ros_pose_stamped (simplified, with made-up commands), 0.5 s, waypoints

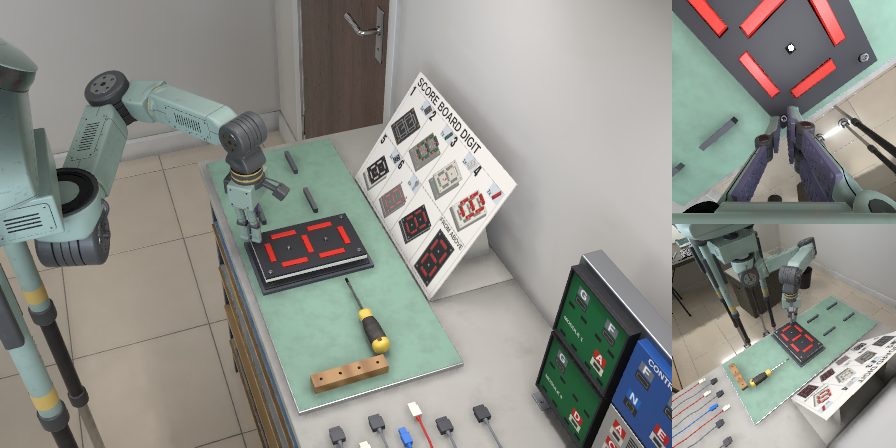R 564 42 66, 0 0 -100, -64 -77 0, 8. Base. Camera 333 -1082 1115, 26 69 -67, 94 -35 0
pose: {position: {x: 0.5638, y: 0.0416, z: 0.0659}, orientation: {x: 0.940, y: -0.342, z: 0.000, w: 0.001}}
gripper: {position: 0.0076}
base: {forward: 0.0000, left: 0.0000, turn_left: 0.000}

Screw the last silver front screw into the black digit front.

pose: {position: {x: 0.5704, y: 0.0432, z: 0.0659}, orientation: {x: 0.575, y: -0.818, z: -0.001, w: 0.000}}
gripper: {position: 0.0000}
base: {forward: 0.0000, left: -0.0001, turn_left: 0.000}
